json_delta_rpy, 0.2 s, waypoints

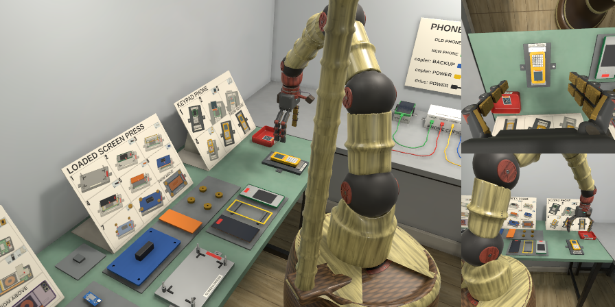R 641 -104 994, -1 0 -100, -64 77 0, 131. Base. Camera -558 570 1749, 80 -29 -53, -34 -94 0

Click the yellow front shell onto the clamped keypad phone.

{"done": true}
